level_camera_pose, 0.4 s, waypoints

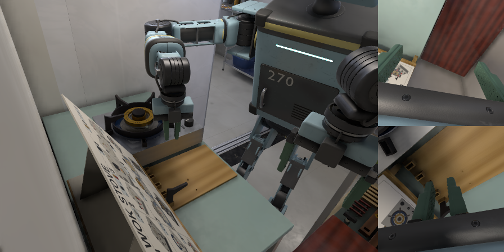R -19 457 571, 0 100 -1, 97 0 22, 20. L 258 327 295, 0 100 0, 75 0 -66, 110. Base. Camera 1426, 4 59 81, 100 -8 0
R495614393500600499597500522020 L564582324500600500575500434110 B500500500

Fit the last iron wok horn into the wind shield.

R497618376499600498588500453020
